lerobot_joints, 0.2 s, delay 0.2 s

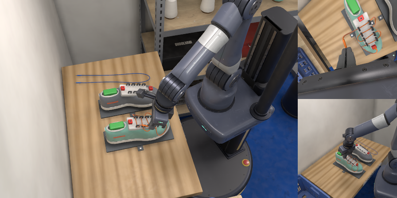R joints -14 8 110 -11 48 52, 416 57 213, 28 -8 -96, -51 -85 -8, 2. Torso joints 540. Base. Camera 706 562 1239, -27 -49 -83, -88 48 0
{"j1.pos": -14.1, "j2.pos": 7.8, "j3.pos": 110.0, "j4.pos": -11.0, "j5.pos": 47.9, "j6.pos": 52.0, "grip.pos": 2, "t1.pos": 540.4, "forward.pos": 0.0, "left.pos": 0.0, "turn_left.pos": 0.0}

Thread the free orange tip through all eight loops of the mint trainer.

{"j1.pos": -11.7, "j2.pos": 5.9, "j3.pos": 112.1, "j4.pos": -10.5, "j5.pos": 47.5, "j6.pos": 14.8, "grip.pos": 0, "t1.pos": 540.4, "forward.pos": 0.0, "left.pos": 0.0, "turn_left.pos": 0.0}
